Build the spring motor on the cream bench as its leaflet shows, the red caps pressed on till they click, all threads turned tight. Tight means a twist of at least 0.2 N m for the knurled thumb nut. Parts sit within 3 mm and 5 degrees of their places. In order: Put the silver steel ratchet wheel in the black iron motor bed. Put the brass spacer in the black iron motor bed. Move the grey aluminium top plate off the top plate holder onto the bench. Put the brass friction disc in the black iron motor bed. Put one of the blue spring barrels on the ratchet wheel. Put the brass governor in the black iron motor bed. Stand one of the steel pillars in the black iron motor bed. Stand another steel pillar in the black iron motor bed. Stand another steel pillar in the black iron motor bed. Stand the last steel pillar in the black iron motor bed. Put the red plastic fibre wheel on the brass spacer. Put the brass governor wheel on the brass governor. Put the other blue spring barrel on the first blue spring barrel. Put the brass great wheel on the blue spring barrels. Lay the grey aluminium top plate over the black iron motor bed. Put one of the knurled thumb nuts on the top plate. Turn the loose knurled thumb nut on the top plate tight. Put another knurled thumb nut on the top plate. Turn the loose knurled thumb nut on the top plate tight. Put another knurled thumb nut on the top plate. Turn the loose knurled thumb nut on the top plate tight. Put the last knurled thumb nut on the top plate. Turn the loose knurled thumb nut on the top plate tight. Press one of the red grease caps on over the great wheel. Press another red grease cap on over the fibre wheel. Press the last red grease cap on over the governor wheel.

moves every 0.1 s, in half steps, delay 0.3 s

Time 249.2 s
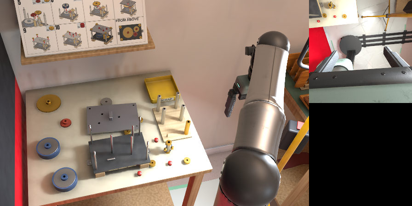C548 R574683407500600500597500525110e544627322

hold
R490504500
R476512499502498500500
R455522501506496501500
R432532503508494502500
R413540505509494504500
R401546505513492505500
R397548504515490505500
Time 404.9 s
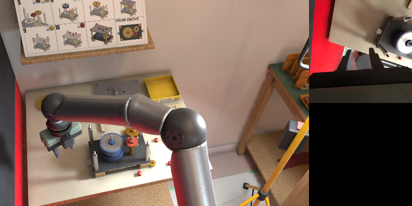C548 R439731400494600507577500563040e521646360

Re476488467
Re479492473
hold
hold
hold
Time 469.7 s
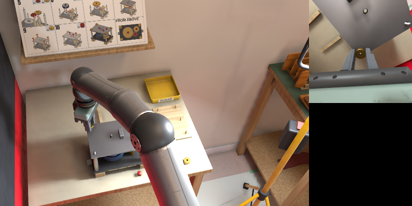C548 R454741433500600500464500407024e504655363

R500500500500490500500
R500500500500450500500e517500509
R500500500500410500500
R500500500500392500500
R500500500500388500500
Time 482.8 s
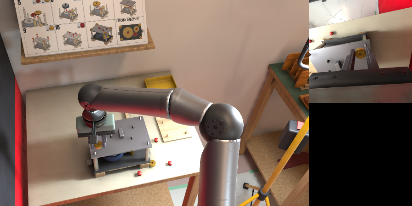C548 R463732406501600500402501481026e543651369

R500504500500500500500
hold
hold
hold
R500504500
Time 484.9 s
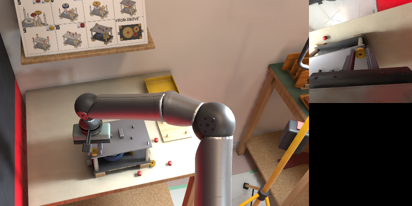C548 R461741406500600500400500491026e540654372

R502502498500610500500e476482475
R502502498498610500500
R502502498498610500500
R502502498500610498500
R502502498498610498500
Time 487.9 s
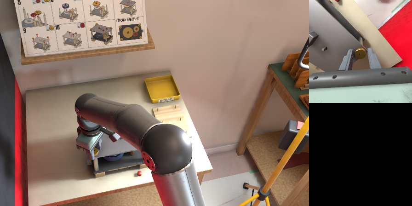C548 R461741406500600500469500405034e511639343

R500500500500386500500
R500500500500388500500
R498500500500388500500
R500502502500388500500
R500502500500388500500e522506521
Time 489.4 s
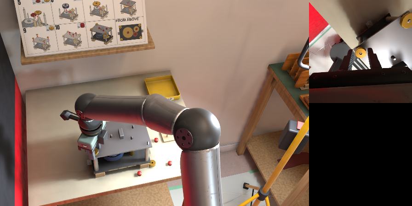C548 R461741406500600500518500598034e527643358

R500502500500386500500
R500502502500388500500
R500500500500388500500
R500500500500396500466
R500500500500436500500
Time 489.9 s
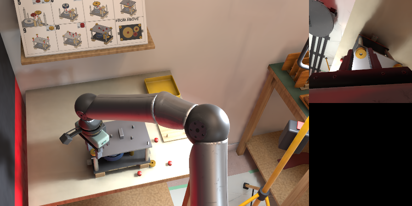C548 R461741406500600500421500561034e534648365

Re510510510
R500500498500498500500
hold
hold
R500500498500548500500
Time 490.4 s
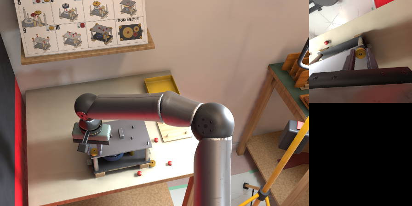C548 R461741406500600500400500504024e539653371

R500500498500598500500
R500500498500614500500
R502500498500614500500
R502500498500614500500
R502500498500614500500e476482475
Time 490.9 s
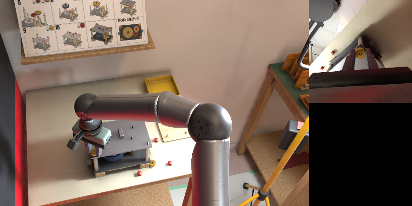C548 R461741406500600500413500549024e537650368

R502500498500616500500
R502500498500616500500
R502500498500614500500
R502500498498614500500
R502500498498616500500
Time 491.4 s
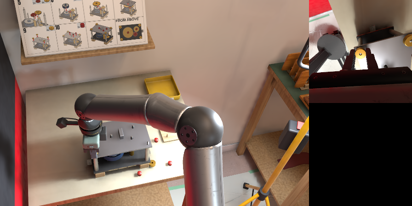C548 R461741406500600500504500600024e529644360

R502500498500616500500e481492482
R503500496500614500500
R501500496498614500500
R501500496498616500500
R501500496500616500500
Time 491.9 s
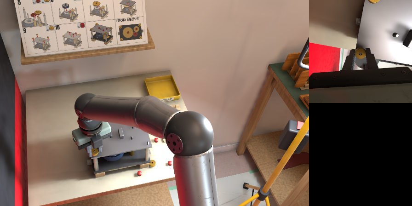C548 R461741406500600500590500543024e523641354

R501500496500616500500
R500500498498614500500
R500500498500614500500e486498487
R500498498500614500500
R500498498500616500500
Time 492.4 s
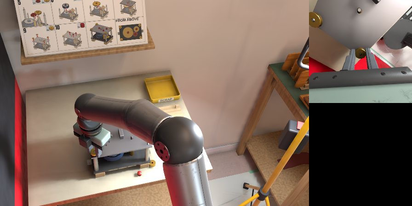C548 R461741406500600500586500449024e517640349

R500498498500614500500
R500498498500614500500
R500498498500606500510
R500498498500564500500
R500498498500522500500
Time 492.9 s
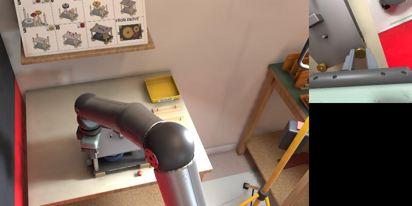C548 R461741406500600500483500402024e512639345

hold
hold
hold
R500500500500490500500
R500500502500450500500
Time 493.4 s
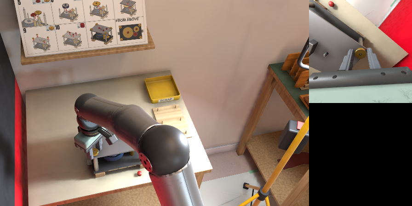C548 R461741406500600500445500417034e509639343

R500500500500410500500e519500516
R500502500500392500500
R500500500500388500500
R500500500500388500500
R500500500500388500500
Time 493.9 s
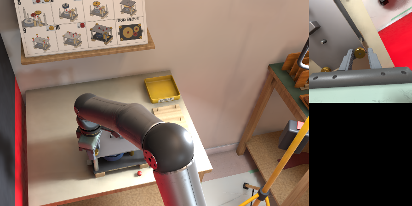C548 R461741406500600500490500401034e511639344

R500500500498388500500
R500500500498388500500
R500500502500388500500e523504519
R500500500500388500500
R500500500500388500500
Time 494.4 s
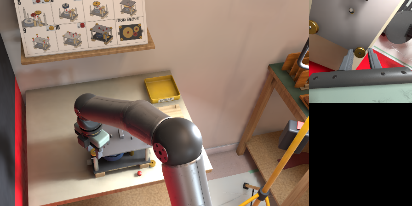C548 R461741406500600500583500445034e516640348

R500500500500388500500
R500500500498388500500
R500502500498388500500e524510523
R500502500500388500500
R500500500500388500500
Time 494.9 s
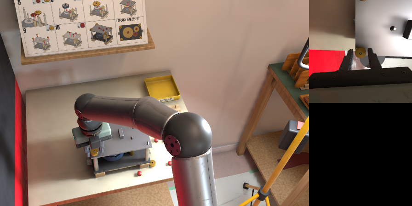C548 R461741406500600500588500548034e522641353

R500500500500390500500e526512525
R500500500500390500500
R502500500500388500500
R500500500500388500500
R500500500500388500500e529522530
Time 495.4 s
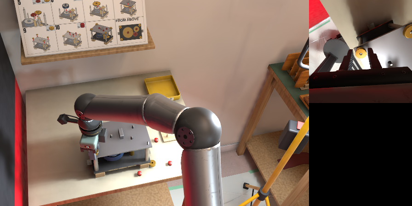C548 R461741406500600500510500599034e528644359

R500500500500388500500
R500500500500388500500
R500500500500388500500
R500502500500388500500
R500502500500396500466e524532531
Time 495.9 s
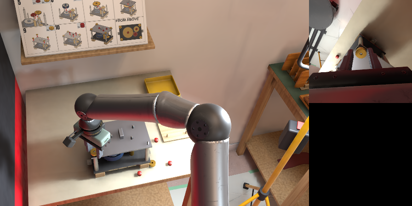C548 R461741406500600500411500546034e536649367

R500500500500436500500
hold
hold
hold
hold
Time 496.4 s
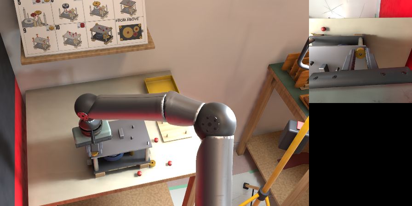C548 R461741406500600500406500466024e541656374

R500500500500548500500
R500500500500596500500
R500500500500610500500
R500500500500612500500
R502500500500612500500e477476473
R502500500500612500500
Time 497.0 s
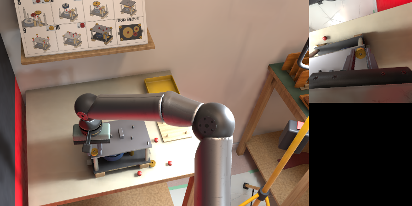C548 R461741406500600500400500501024e539653371

R502500500500612500500
R502500498500612500500
R502500498500612498500
R502500498500612498500e478488477
R502500498498612498500
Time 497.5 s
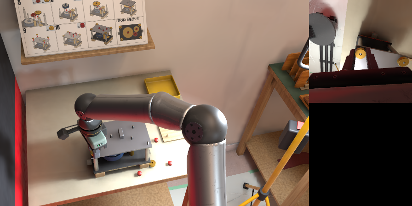C548 R461741406500600500454500589024e532646363

R502500498498612500500
R503500496500612500500
R503500496500612500500
R503500496498612500500
R503500496498612500500
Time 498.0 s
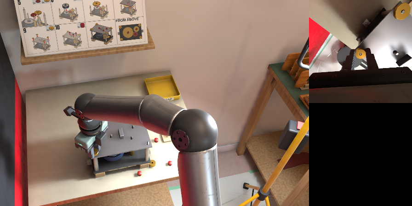C548 R461741406500600500557500582024e525642356

R501500496498612500500e484496487
R501500496498612500500
R501500496498612500500
R501500496498610500500
R501500496498610500500
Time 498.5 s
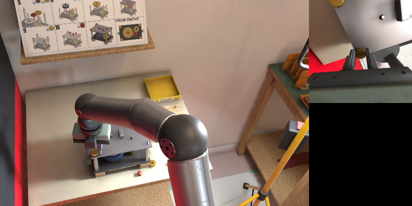C548 R461741406500600500600500498024e519640351

R501500496500612500500
R498500498500612500500
R498500498500612500500e486500489
R498500498500612500500
R498500498500604500510
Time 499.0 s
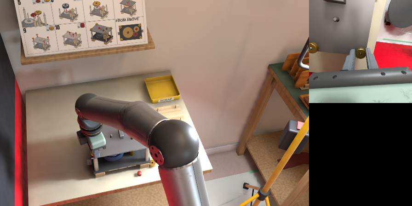C548 R461741406500600500545500411024e514639346

R498500498500564500500
R500500500500520500500
hold
R500502500500492500500
R500502500500452500500
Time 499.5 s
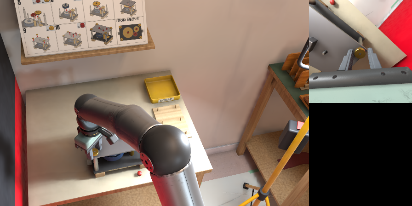C548 R461741406500600500449500414034e510639343

R500500500500410500500
R500500500500390500500
R500500500500388500500
R500500500500388500500e521502518
R500500500500388500500
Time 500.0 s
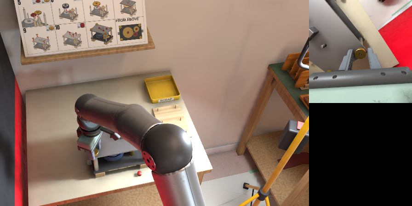C548 R461741406500600500469500405034e511639344

R502500500500388500500
R500500500500388500500
R500500500500388500500
R500500500500388500500e520506520
R500500500500388498500
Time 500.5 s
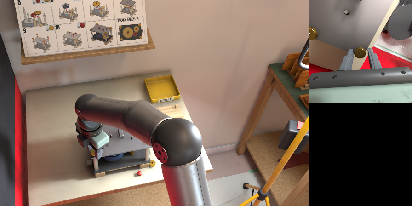C548 R461741406500600500577500436034e516640348

R500500500500388500500
R498500500498388500500
R502500500500388500500e524510523
R500500500500388500500
R500500500500388500500
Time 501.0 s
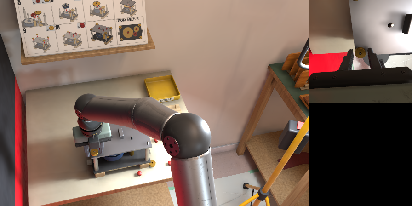C548 R461741406500600500593500538034e522641353

R500502500500388500500
R500500500500388500500e526514525
R500500500500390500500
R500502500500388500500
R500500500500388500500
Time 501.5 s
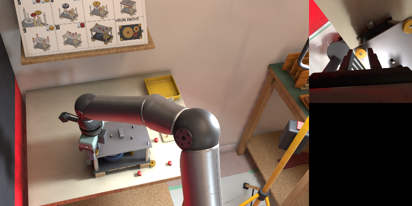C548 R461741406500600500510500600034e528644359

R500500500500388500500e528522532
R500500500500388500500
R500500500500390500500
R500500500500390500500
R500502500500396500466e526532532
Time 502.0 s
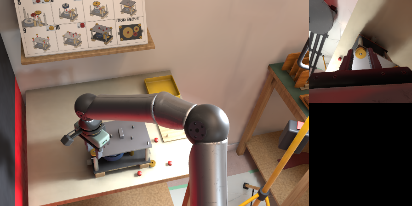C548 R461741406500600500416500555034e535649367

R500500500500436500500
R500500500
R500500500500498500500
hold
hold
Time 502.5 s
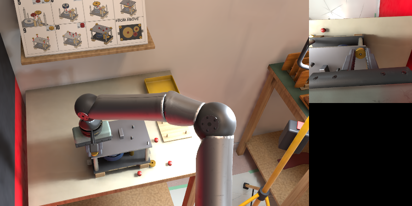C548 R461741406500600500406500467024e541656374

R500500500500548500500
R500500500500596500500
R500500500500610500500
R500500500500612500500
R502500500500612500500e477478473
R502500500500612500500
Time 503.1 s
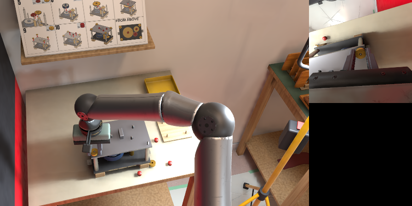C548 R461741406500600500400500491024e539653371

R502500500500612500500
R502500498500612498500
R502500498500612498500
R502500498500612498500
R502502498500612500500e480490480
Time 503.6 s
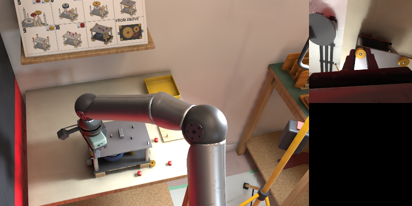C548 R461741406500600500454500589024e532646363

R502502498498612500500
R503502496498612500500
R503500496498612498500
R503502496498612498500
R503502496498610500500
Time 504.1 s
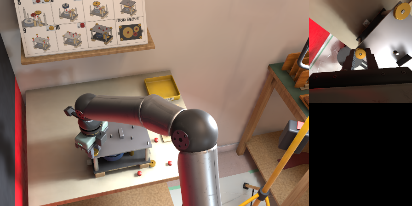C548 R461741406499600500558500582024e525643356

R501502496500610500500
R501502496500612500500e484496487
R501502496498612500500
R501502496498612500500
R501502496498612500500
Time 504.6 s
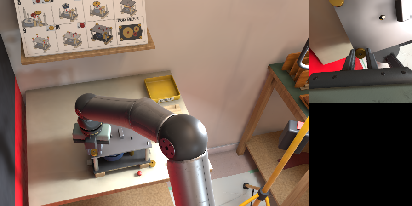C548 R461741406500600500600500499024e519640350

R501502496500612500500
R498502498500610500500
R498502498500612500500
R498502498500612500500e486500489
R498502498500604500510
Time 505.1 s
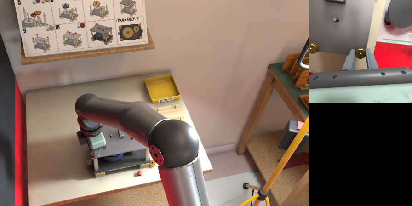C548 R461741406500600500545500411024e514640346

R498502498500564500500
R500500500500520500500
hold
R500500500500492500500
R498500500500452500500
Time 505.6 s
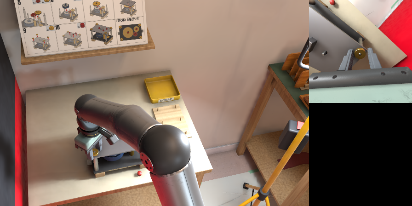C548 R461742406500600500449500414034e510639343

R500500500500408500500
R502500500500390500500
R500500500500388500500
R500500500500388500500
R500500500498390500500e520502520
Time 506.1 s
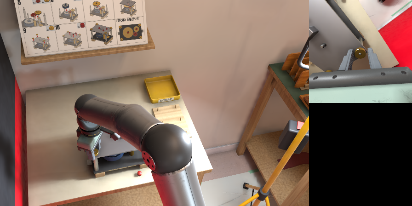C548 R461742406500600500480500402034e511639344

R500500500498388500500
R500500502500388500500
R500502500500388500500
R500502498500388500500
R500500500500388500500e525506519
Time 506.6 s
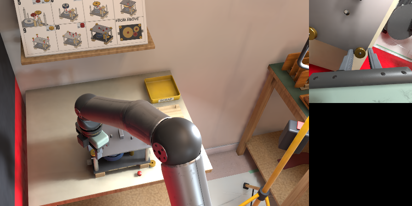C548 R461741406500600500577500436034e516640349

R500498500500388500500
R500500502500388500500
R500502500500388500500
R500500500500390500500
R500500500500388500500
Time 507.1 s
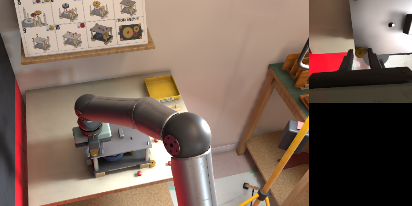C548 R461741406500600500592500538034e522641353

R500500500500388500500e527514528
R500500500500388500500
R500500500500388500500
R500500498500388500500
R500502500500388500500
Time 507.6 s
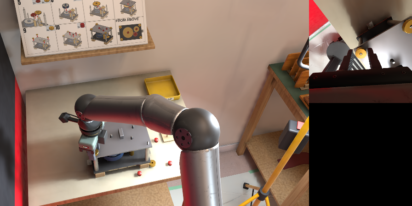C548 R461742406500600500510500600034e528644359

R500500500500388500500e528526532
R500500500500390500500
R502500500500390500500
R500500500500388500500
R500502500500396500466
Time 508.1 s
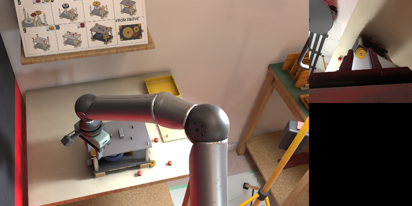C548 R461741406500600500416500555034e535649367

R500502500500436500500
R498500500500478500500
hold
hold
hold
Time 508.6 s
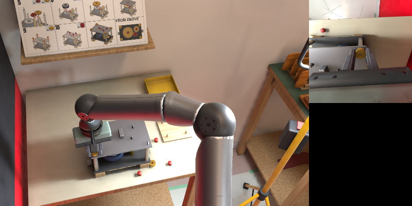C548 R461742406500600500406500467024e541656374

R500500500500548500500e493490493
R500500500500596500500
R500500500500612500500
R500500500500612500500
R502500500500612498500
R502500500500612498500e475480473
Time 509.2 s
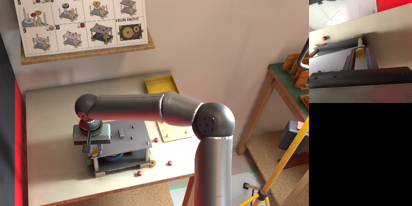C548 R461742406500600500400500490024e539653372

R502500500500610498500
R502500498500610500500
R502500498500612500500
R502500498498612498500
R502500498498610498500
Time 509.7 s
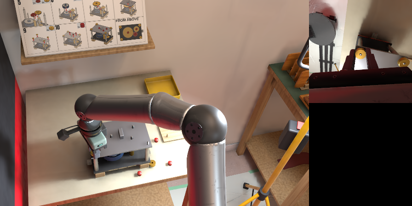C548 R461742406500600500453500588024e532646363

R503500496500610500500e482490480
R503500496500612500500
R503500496498612500500
R503500496498610500500
R503498496498610500500
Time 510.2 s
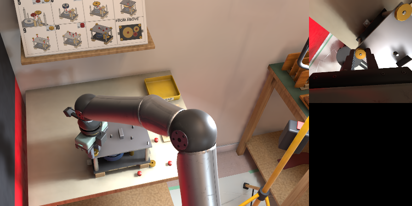C548 R461742406500600500556500583024e525643356

R501498496498610500500
R501498496498612500500
R501498496498612500500e484496487
R501498496498612500500
R501498496500612500500
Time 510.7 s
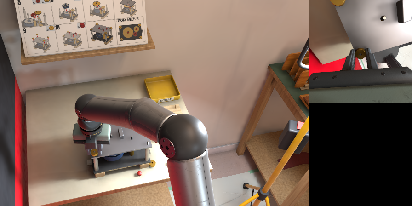C548 R461742406500600501600500490024e519640351

R501498496500606500500
R500498498500568500500
hold
hold
hold
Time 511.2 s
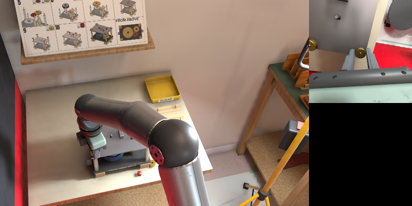C548 R461742406500600500550500414026e514640346

R500500498498500500510
R500500498498500500507
hold
hold
hold
